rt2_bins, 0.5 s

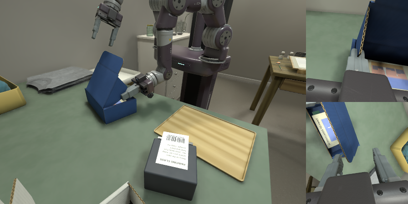R 512 -69 287, 48 13 -87, 87 -16 46, 62. L 526 103 97, 97 -1 -25, -1 -100 0, 2. Base. Camera 760 574 379, -55 -66 -52, -78 63 2

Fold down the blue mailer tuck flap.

0 155 171 110 119 151 155 83 128 128 128 128 128 128 255 128 128 128
